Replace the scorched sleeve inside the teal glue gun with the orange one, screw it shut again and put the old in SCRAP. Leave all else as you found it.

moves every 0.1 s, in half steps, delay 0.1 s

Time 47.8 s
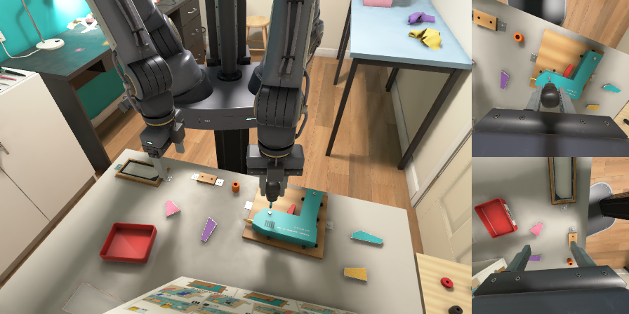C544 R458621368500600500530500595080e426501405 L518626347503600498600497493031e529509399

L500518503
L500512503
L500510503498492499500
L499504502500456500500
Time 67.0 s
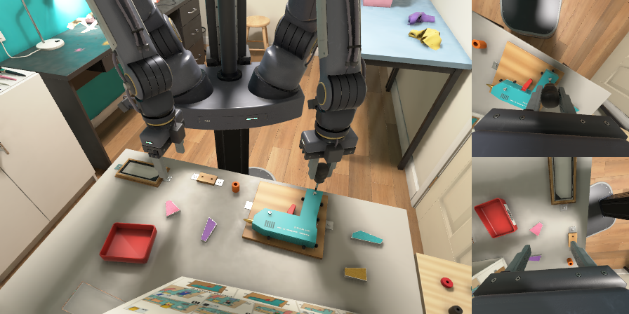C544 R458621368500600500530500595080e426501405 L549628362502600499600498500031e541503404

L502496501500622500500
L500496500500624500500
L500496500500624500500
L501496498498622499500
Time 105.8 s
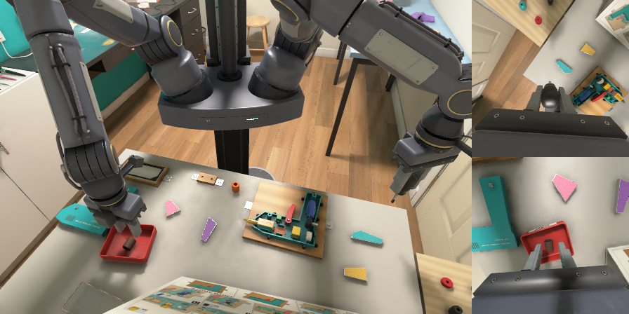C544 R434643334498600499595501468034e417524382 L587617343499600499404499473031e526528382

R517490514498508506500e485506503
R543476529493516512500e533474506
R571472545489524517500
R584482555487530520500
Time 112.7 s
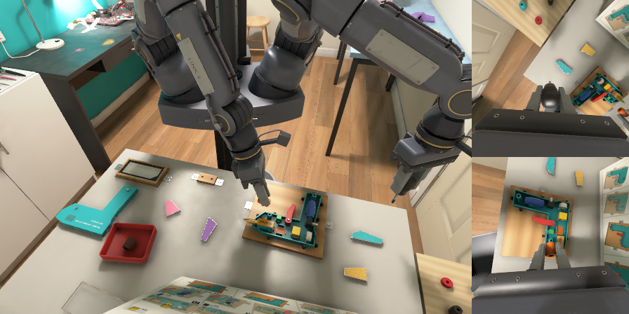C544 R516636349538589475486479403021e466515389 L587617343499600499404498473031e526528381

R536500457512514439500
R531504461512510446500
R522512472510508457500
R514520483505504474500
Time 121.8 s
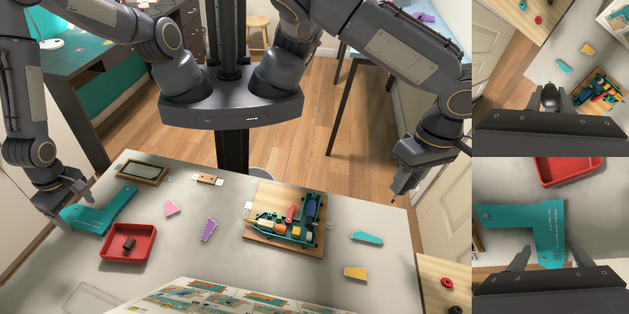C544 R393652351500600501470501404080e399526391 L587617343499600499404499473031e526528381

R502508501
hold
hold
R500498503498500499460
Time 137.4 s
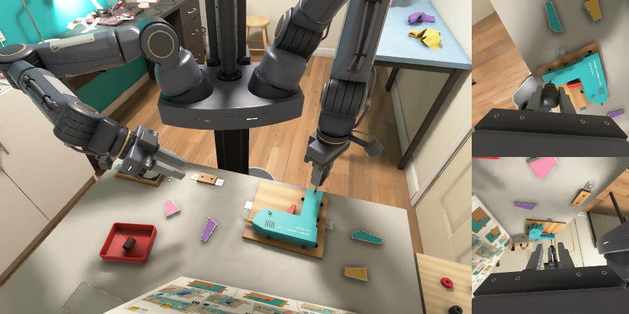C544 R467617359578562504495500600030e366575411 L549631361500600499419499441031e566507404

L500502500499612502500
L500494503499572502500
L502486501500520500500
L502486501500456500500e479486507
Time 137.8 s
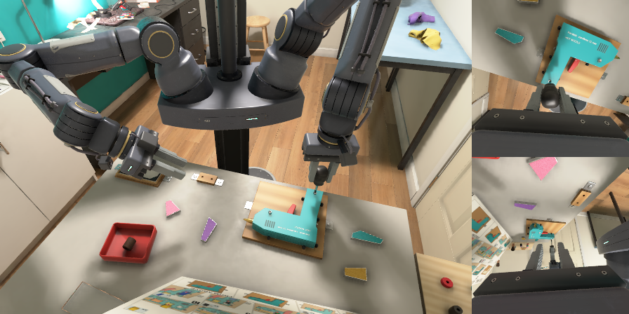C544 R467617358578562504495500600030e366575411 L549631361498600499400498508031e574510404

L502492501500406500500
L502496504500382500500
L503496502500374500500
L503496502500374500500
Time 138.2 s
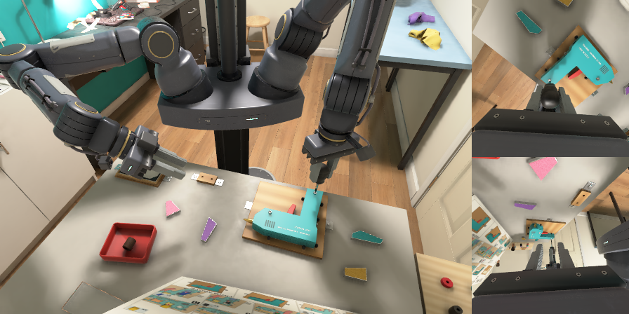C544 R467617359578562504495500600030e366575411 L549629361498600499410498457031e569507405

L502496504500376500500
L502496504501378498500
L502496504501376498500e447490494
L502498504500376500500
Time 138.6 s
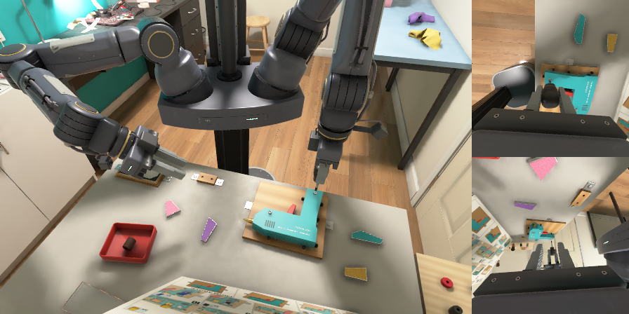C544 R467617359578562504495500600030e366575411 L550628362500600498479498402031e560504405

L499498504500378500500
L499496504500376500500
L500496503500374500500e444498497
L500496503500376500500
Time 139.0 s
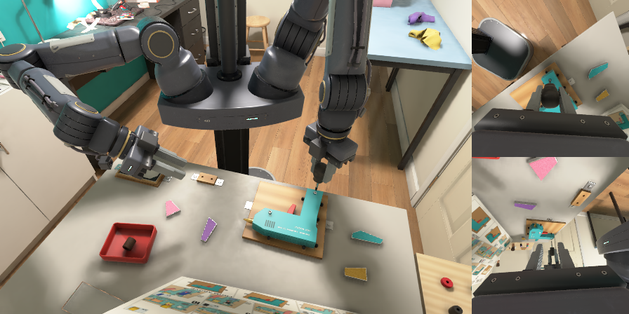C544 R467617359578562504495500600030e366575411 L550628362502600499562498422031e550503405

L498496503500376500500
L498496503500378500500
L500498503500376500500
L500498503500376500500e443510491
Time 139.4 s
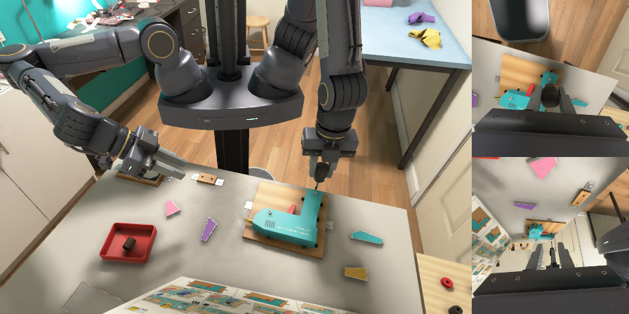C544 R467617359578562504495500600030e366575411 L549627362502600501599498489031e539503404

L499496502500376500500
L498496499500378500500
L500498500499376502500
L500498500499374502500
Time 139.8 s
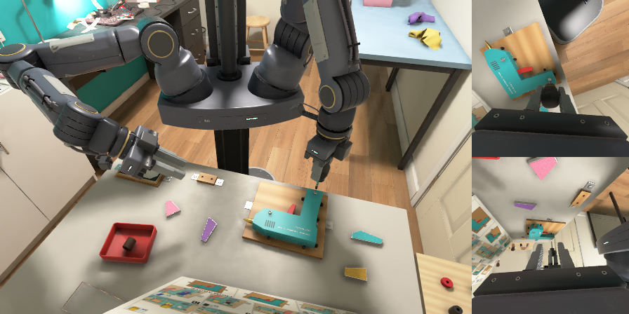C544 R467617359578562504495500600030e366575411 L549627362501600502562498578031e527506403

L502496501500376500500e439526493
L502496501500376500500
L501496498500376500500
L503496500500376500500
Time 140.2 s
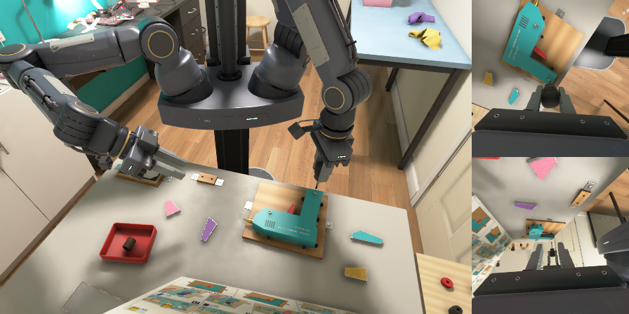C544 R467617359578562504495500600030e366575411 L549626362499600502477498597031e515510402

L503498500500376500500
L503498500500378500500e449538493
L504496501500384500500
L503496502500426500500
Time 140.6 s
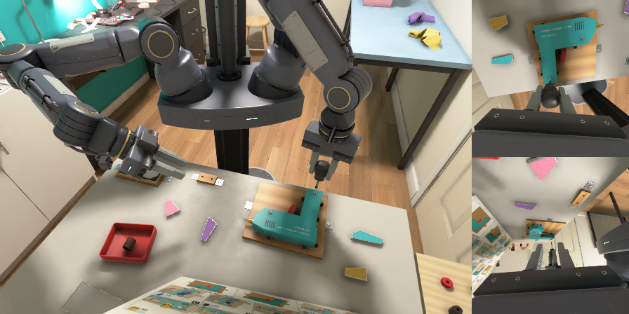C544 R467617359578562504495500600030e366575411 L549626361498600500410498543031e505517401

L502498504500470500500
hold
L502500501500500500500
hold
L502502501
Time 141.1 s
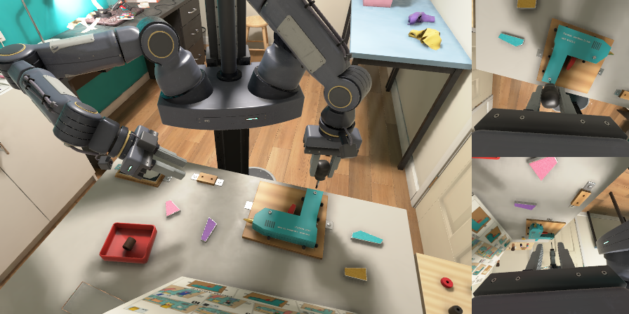C544 R467617359578562504495500600030e366575411 L549626361498600499401498511031e501520401

L502510504
L502518504503500500500
L503520502
L503518500
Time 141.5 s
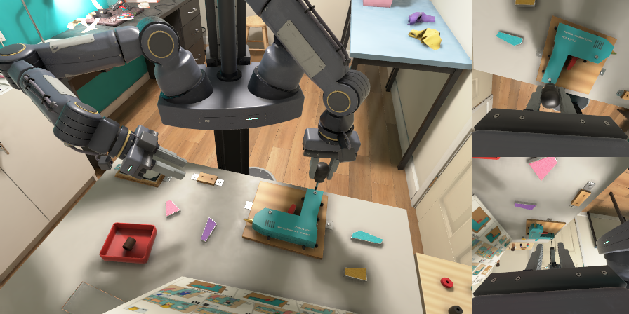C544 R467617359578562504495500600030e366575411 L549628362498600500401498511031e502521400

L502514501
L500510503499508502500
L500504503499550502500e512492497
L500504503500594500500
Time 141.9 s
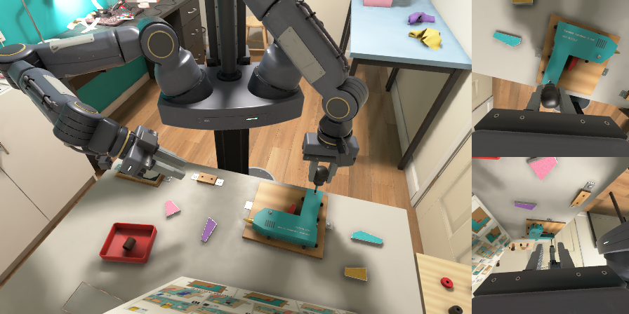C544 R467616359578562504495500600030e366575411 L549631361498600500401498517031e502522398

L500504503500618500500
L500504503500626500500
L502504504499626502500
L502504504499626502500
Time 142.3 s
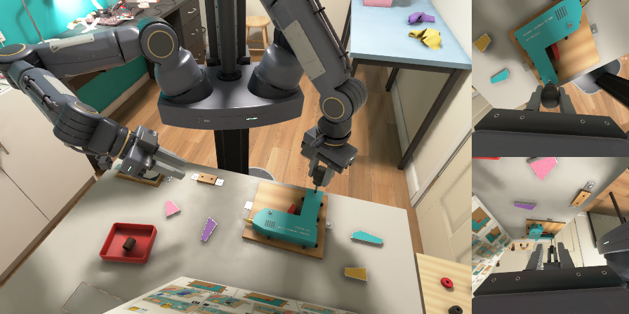C544 R467617359578562504495500600030e366575411 L549631362500600502437498578031e509517399

L502504504499628502500
L502504504500626500500e550478504
L502504504500626500500
L502504504500626500500
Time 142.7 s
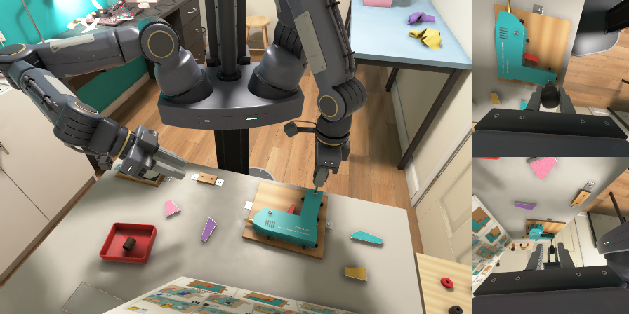C544 R467617359578562504495500600030e366575411 L549631362501600502533498594031e520510400

L503504505499624502500
L505504504500626503500
L503504502502624501500
L503504502500626500500e551494499
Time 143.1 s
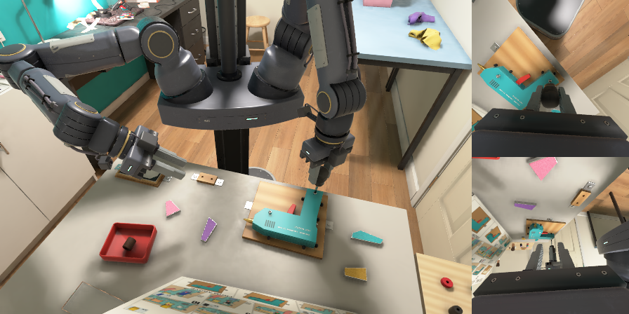C544 R467617359578562504495500600030e366575411 L549631362501600500594499535031e533506401

L503504502500628500500
L503504502500624500500
L504504501500628500500
L504504501499626502500
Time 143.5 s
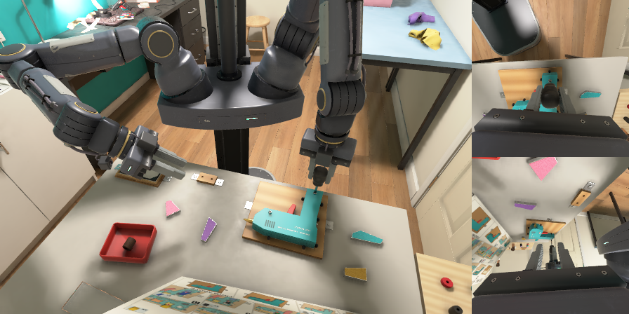C544 R467617359578562504495500600030e366575411 L549631362502600499590498457031e543505402

L504504501500628500500
L503504500500624500500
L503504500500628500500e546510500
L503504500499626502500
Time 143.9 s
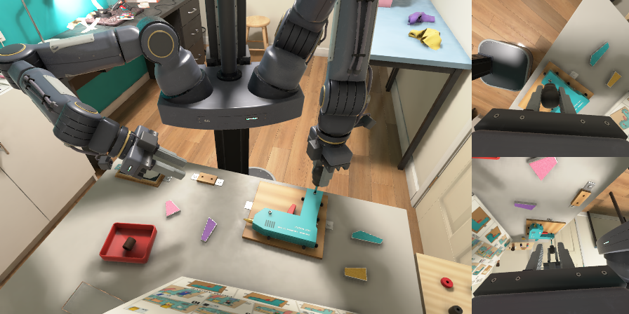C544 R467617359578562504495500600030e366575411 L550631362500600499513499401031e555505403

L500504500497628500500
L500504500498626499500
L500504500498628499500
L500504500499628502500
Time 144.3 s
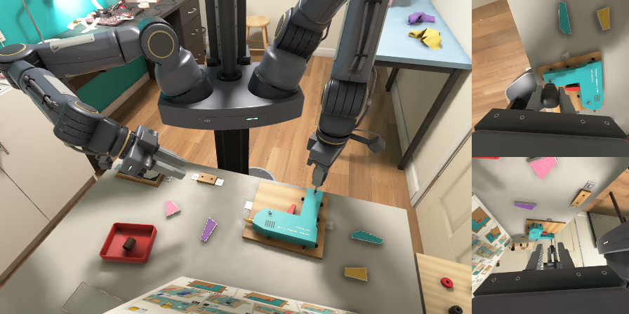C544 R467617359578562504495500600030e366575411 L549631362499600499430499428031e565507403

L500504500499626502500
L500502500499616502500
L500494500499574502500
L502486501499522502500
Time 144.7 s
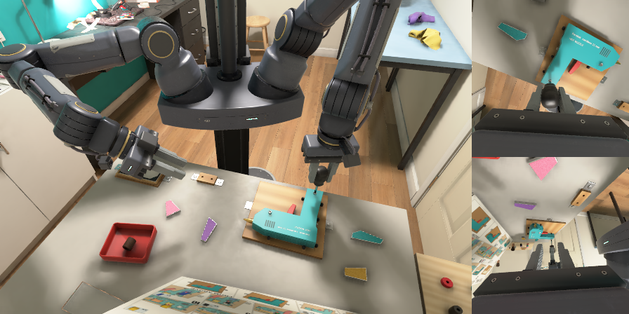C544 R467617359578562504495500600030e366575411 L549631361498600501400498505031e574511403

L500486503498456499500e481484508
L502492504500406500500e465482503
L502496501500382500500
L503496502500376500500
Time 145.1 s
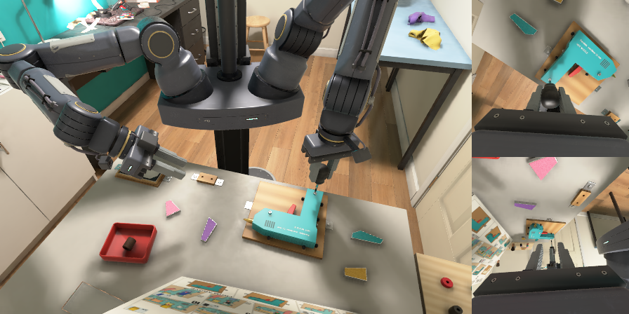C544 R467617359578562504495500600030e366575411 L549629361498600499406498466031e572508405

L502496504500376500500
L502496504500376500500
L502496504500376500500
L502496504500374500500
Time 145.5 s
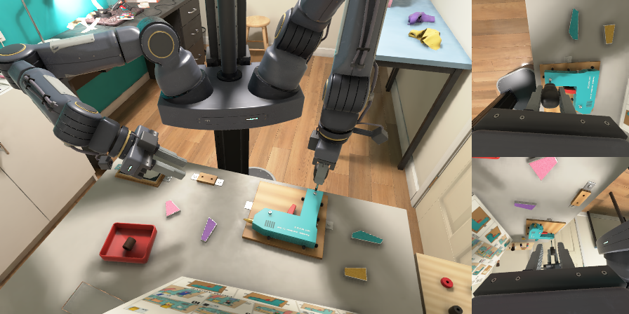C544 R467617359578562504495500600030e366575411 L550629362499600498468498405031e564505405

L502496504500378500500e448490495
L500498503500374500500
L500498503500376500500
L499496504502374501500
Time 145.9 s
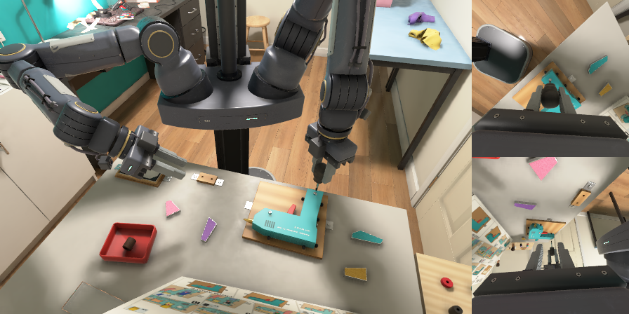C544 R467617359578562504495500600030e366575411 L550628362501600498554498416031e554503405

L499496504502376501500
L498496503500374500500
L499496502500376500500e438504495
L499496502500378500500
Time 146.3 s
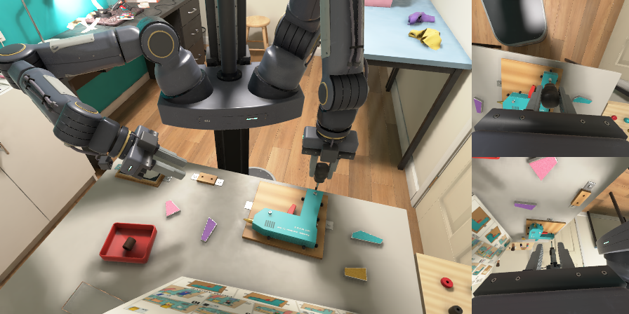C544 R467617359578562504495500600030e366575411 L549628362502600500599498490031e543503404

L499498502500378500500
L500498503500376500500
L502496501500378500500
L500496500500378500500
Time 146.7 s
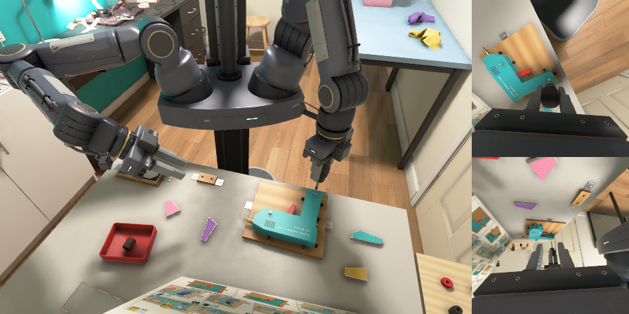C544 R467617359578562504495500600030e366575411 L549627362501600501570498571031e531505404

L500496500500374500500
L500498500500378500500e441526492
L500498500500376500500
L501498498500378500500
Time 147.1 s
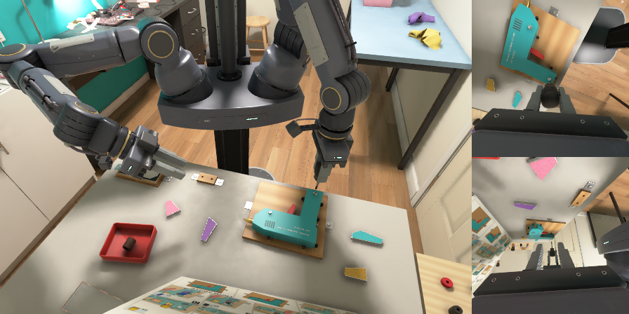C544 R467617359578562504495500600030e366575411 L549627362500600502488498599031e519509402

L503496500500376500500
L504496501500376500500
L503496502500376500500e449536493
L503498502500386500500
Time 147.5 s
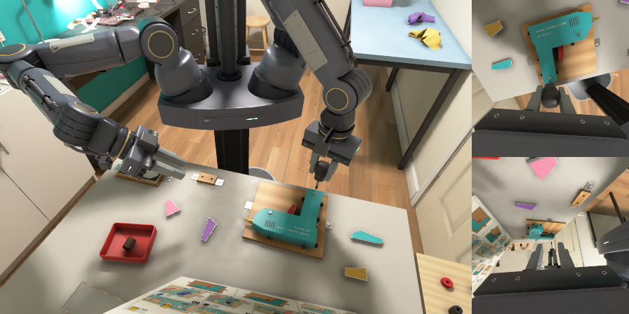C544 R467617359578562504495500600030e366575411 L549626361498600501415498553031e508515401

L502498501498426499500
L502498501498472499500
L503498502
hold
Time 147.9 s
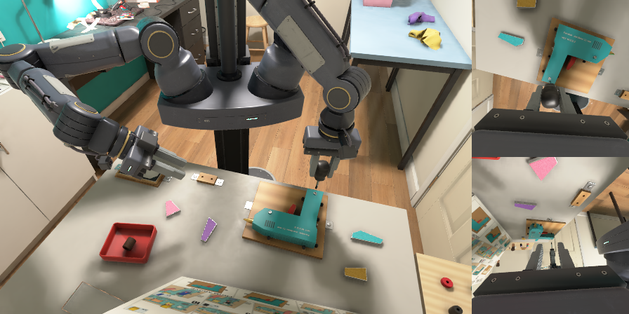C544 R467617359578562504495500600030e366575411 L549626361499600500401499511031e502520401

L503500502
L502510501502500501500
L502520501
L503522500502500501500
L502516501
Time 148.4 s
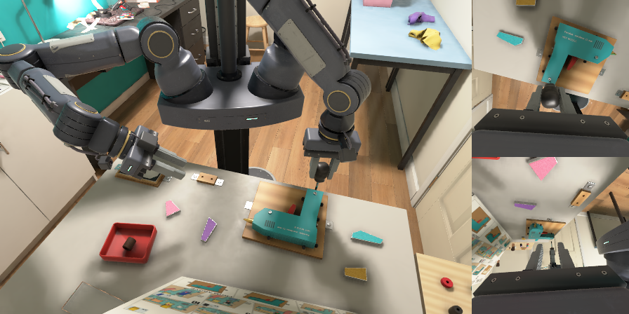C544 R467617359578562504495500600030e366575411 L549627361498600501401498511031e502521399

L502512501
L502510504500508500500
L500506503500550500500e512494497
L500504503500594500500
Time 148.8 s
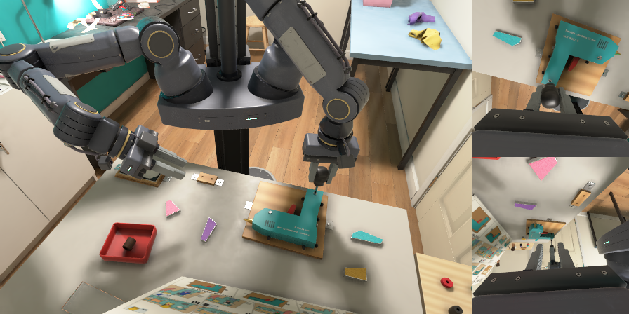C544 R467617359578562504495500600030e366575411 L549631361498600501401498511031e503522397

L500504503500620500500
L501504506500628500500
L502504504499624502500e548470504
L502504504499626502500
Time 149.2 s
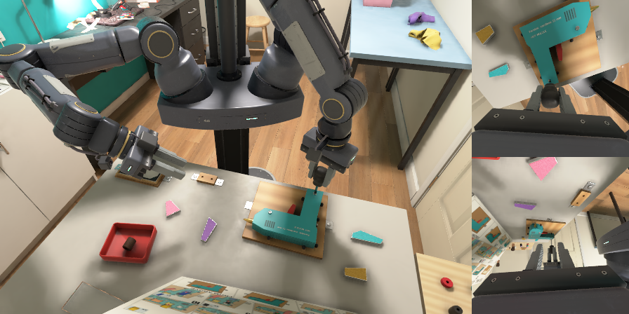C544 R467617359578562504495500600030e366575411 L549631361500600502437499577031e510516398

L502504504500628500500
L502504504500626500500
L503504505500624500500
L503504505499624502500
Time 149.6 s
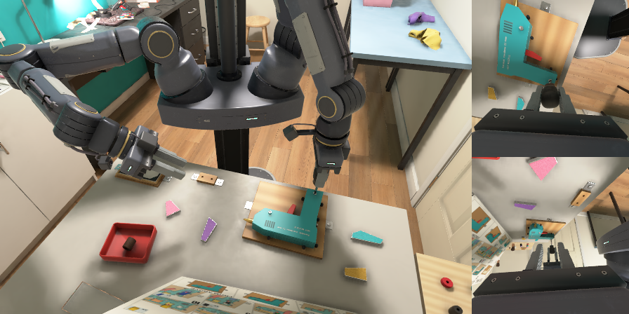C544 R467617359578562504495500600030e366575411 L549631362502600501522498597031e521510400

L503504505502628501500
L505504504502626501500
L505504504500626500500
L505504504500624500500e553494501
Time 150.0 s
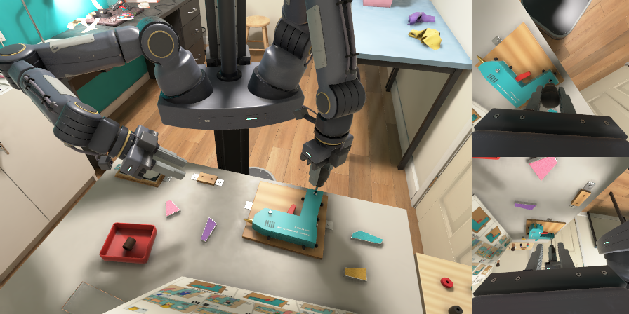C544 R467617359578562504495500600030e366575411 L549631362502600500590498543031e534506401

L505504504500628500500
L503504502500626500500
L503504502500624500500
L504504501500626500500
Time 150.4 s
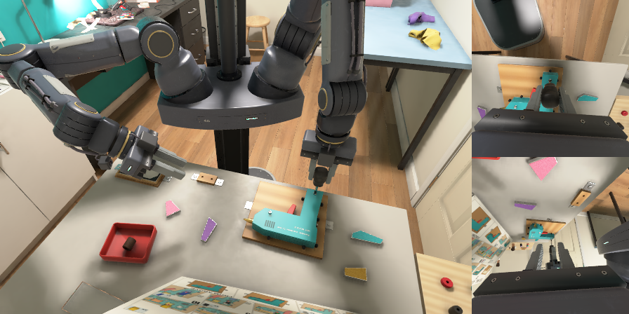C544 R467617359578562504495500600030e366575411 L549631362501600498595499467031e546505402

L504504501500624500500
L504504501498626499500
L503504500498626499500e543510500
L503504500498626499500
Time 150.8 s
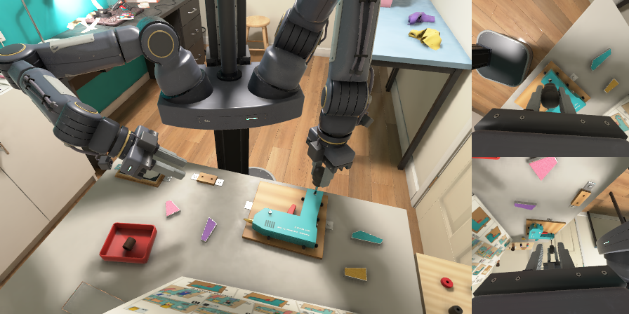C544 R467617359578562504495500600030e366575411 L550631362499600498523499403031e558505403

L503504500500626500500
L503504500500626500500
L502504501497626500500
L500504500497628500500
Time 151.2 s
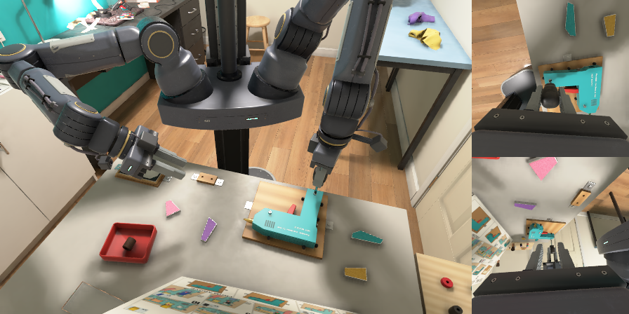C544 R467617359578562504495500600030e366575411 L550631361498600500439499421031e567508403

L500504500497626500500e531516496
L500502500500618500500
L500494500500576500500
L502486501499524502500
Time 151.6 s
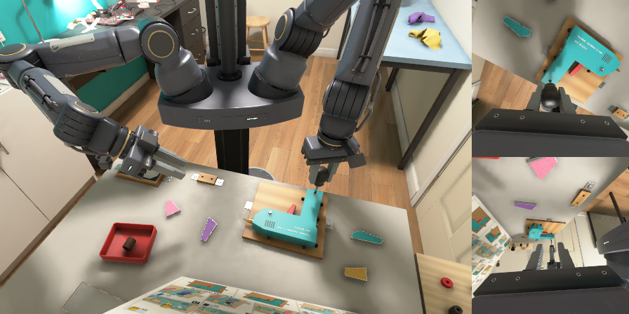C544 R467617359578562504495500600030e366575411 L549631361498600501400499497031e574511403

L500486503497456500500
L502492504500406500500
L503496502500380500500
L504496501500376500500
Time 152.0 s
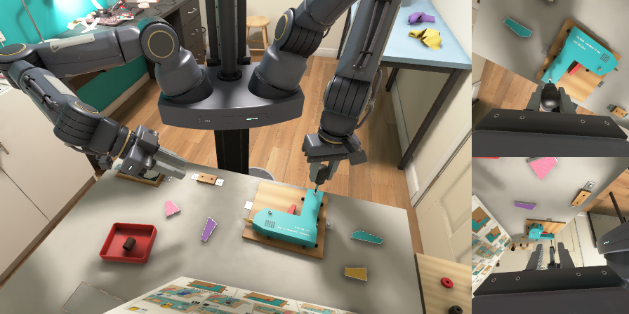C544 R467616359578562504495500600030e366575411 L549629361498600501403498477031e573509404

L502496504500378500500
L502496504500378500500
L502496504500376500500e451486497
L500496503501376498500
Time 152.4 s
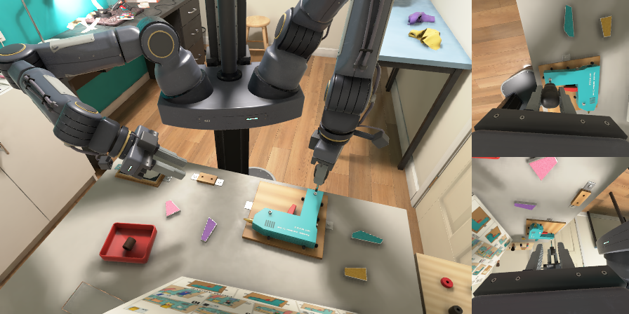C544 R467617359578562504495500600030e366575411 L550629361498600499457498410031e566506405

L500496503501376498500
L500496503500376500500
L501498506499376502500
L499498504500378500500
